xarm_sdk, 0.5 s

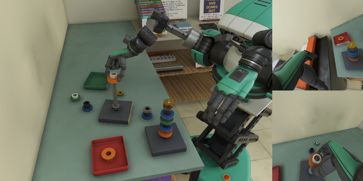R 637 -266 214, 40 13 -91, 31 -95 0, 29, tips 15 16 124, 15 75 125, 6 45 63, -10 42 56, -22 42 51. L 530 172 281, 0 0 -100, -100 0 0, 96, tips 15 12 123, 21 -106 124, 4 -106 125, -13 -107 122, -28 -104 102. Base. Camera 1006 396 691, -48 -65 -59, -80 60 -1
right.set_servo_cartesian([637.2, -265.7, 213.9, 179.8, -24.6, 18.3])
right.set_gripper_position(261)
right.move_thumb(15.0, 15.5, 124.4)
right.move_index(14.9, 74.8, 125.1)
right.move_middle(6.5, 45.1, 62.8)
right.move_ring(-10.4, 42.2, 55.8)
right.move_little(-22.1, 42.1, 50.9)
left.set_servo_cartesian([529.5, 171.5, 280.7, 179.9, 0.1, -90.0])
left.set_gripper_position(850)
left.move_thumb(15.1, 12.0, 123.1)
left.move_index(21.1, -105.7, 124.2)
left.move_middle(4.0, -106.2, 125.3)
left.move_ring(-12.5, -106.9, 121.5)
left.move_little(-28.1, -104.4, 102.2)
base.move(0.0, 0.0, 0.0)

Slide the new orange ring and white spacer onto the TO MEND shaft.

right.set_servo_cartesian([637.8, -265.1, 136.2, 179.8, -24.6, 18.3])
right.set_gripper_position(126)
right.move_thumb(16.1, 34.1, 121.3)
right.move_index(17.0, 57.1, 121.3)
right.move_middle(6.5, 44.3, 63.4)
right.move_ring(-10.6, 42.4, 55.6)
right.move_little(-21.6, 42.1, 50.8)
left.set_servo_cartesian([529.5, 171.7, 280.8, 179.9, 0.1, -90.0])
base.move(0.2, 0.1, 0.0)
